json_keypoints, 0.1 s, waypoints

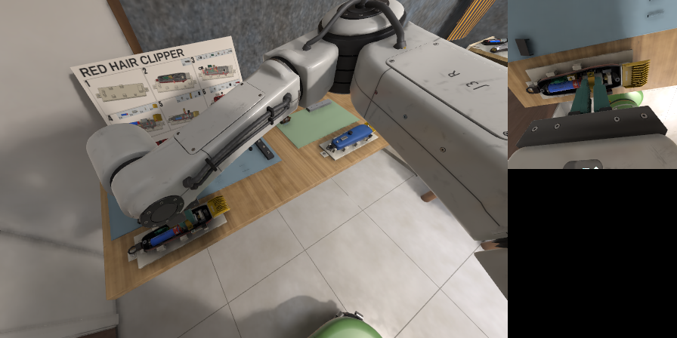R 709 238 904, 0 0 -100, 3 -100 0, 11. Base. Head -28 54. Camera 506 161 1305, 51 -27 -81, -47 -88 0
{"arm": {"points": [709.4, 238.4, 1023.8, 708.8, 254.1, 903.8, 709.7, 222.7, 903.8]}, "base": [0.0, 0.0, 0.000], "head": [-0.488, 0.950]}

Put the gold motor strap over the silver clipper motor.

{"arm": {"points": [710.4, 238.0, 1023.4, 710.0, 248.1, 903.4, 710.6, 227.9, 903.4]}, "base": [0.4, 0.2, 0.001]}
